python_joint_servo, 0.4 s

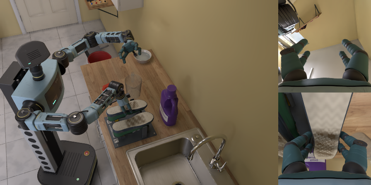R joints 95 6 -92 75 87 -77 -50, 531 73 1038, 22 15 -97, -51 86 2, 64, tips 19 -38 131, 19 42 131, -19 45 131, -19 -42 131. L joints 86 66 -64 89 -9 53 -8, 539 190 1371, 26 -96 14, 82 29 49, 85, tips 19 51 130, 19 -50 131, -19 -50 131, -19 50 131. Torso joints 738. Base. Camera 773 -930 2325, -11 66 -74, 99 17 1
right.servo_j([1.666, 0.099, -1.611, 1.307, 1.513, -1.349, -0.879])
right.gripper.move(0.064)
right.move_thumb(0.019, -0.038, 0.131)
right.move_index(0.019, 0.042, 0.131)
right.move_middle(-0.019, 0.045, 0.131)
right.move_ring(-0.019, -0.042, 0.131)
left.servo_j([1.496, 1.154, -1.116, 1.546, -0.158, 0.926, -0.146])
left.gripper.move(0.085)
left.move_thumb(0.019, 0.051, 0.130)
left.move_index(0.019, -0.050, 0.131)
left.move_middle(-0.019, -0.050, 0.131)
left.move_ring(-0.019, 0.050, 0.131)
torso.move(0.738)
base.move(0.000, 0.000, 0.000)

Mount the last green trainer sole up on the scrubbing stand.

right.servo_j([1.667, 0.100, -1.621, 1.311, 1.517, -1.340, -0.877])
right.gripper.move(0.049)
right.move_thumb(0.019, -0.011, 0.125)
right.move_index(0.019, 0.000, 0.120)
right.move_middle(-0.019, 0.002, 0.121)
right.move_ring(-0.019, 0.000, 0.120)
left.move_index(0.019, -0.051, 0.131)
